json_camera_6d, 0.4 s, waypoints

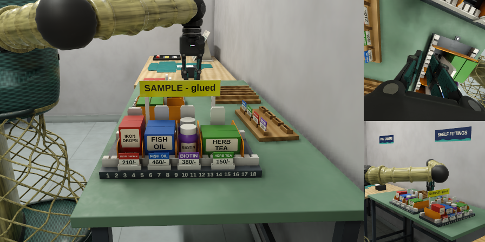R 33 -144 1053, 0 94 33, -100 2 -4, 22. Base. Camera 384, -1 -94 -33
{"arm": {"position": [0.033, -0.144, 1.053], "rotation": [0.046, 0.327, -0.944, -0.999, 0.017, -0.043], "gripper": 0.022}, "base": [0.000, 0.000, 0.000]}

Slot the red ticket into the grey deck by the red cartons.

{"arm": {"position": [0.189, -0.109, 1.034], "rotation": [0.086, 0.332, -0.939, -0.996, 0.033, -0.080], "gripper": 0.025}, "base": [0.000, 0.000, 0.000]}
